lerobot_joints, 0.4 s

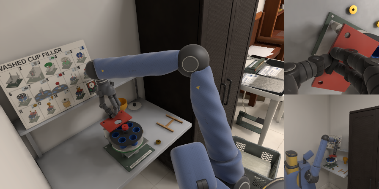R joints 160 0 -144 87 -61 84 -55, 661 -9 206, -21 -1 -98, -85 -49 19, 0, tips 0 -11 175, 15 7 176, -15 14 178. Torso joints 228. Base. Camera -143 290 838, 71 -45 -54, -58 -81 -10
{"j1.pos": 160.1, "j2.pos": 0.3, "j3.pos": -143.9, "j4.pos": 86.9, "j5.pos": -61.0, "j6.pos": 84.1, "j7.pos": -54.6, "grip.pos": 0, "thumb_x.pos": 0.0, "thumb_y.pos": -10.8, "thumb_z.pos": 174.6, "index_x.pos": 15.2, "index_y.pos": 7.2, "index_z.pos": 175.6, "middle_x.pos": -15.2, "middle_y.pos": 14.0, "middle_z.pos": 178.3, "t1.pos": 227.6, "forward.pos": 0.0, "left.pos": 0.0, "turn_left.pos": 0.0}

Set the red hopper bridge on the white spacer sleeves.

{"j1.pos": 159.9, "j2.pos": 0.4, "j3.pos": -143.9, "j4.pos": 87.2, "j5.pos": -60.8, "j6.pos": 84.0, "j7.pos": -54.7, "grip.pos": 0, "thumb_x.pos": 0.0, "thumb_y.pos": 3.6, "thumb_z.pos": 167.4, "index_x.pos": 15.2, "index_y.pos": 1.1, "index_z.pos": 173.2, "middle_x.pos": -15.2, "middle_y.pos": -5.4, "middle_z.pos": 169.7, "t1.pos": 227.7, "forward.pos": 0.0, "left.pos": 0.0, "turn_left.pos": 0.0}
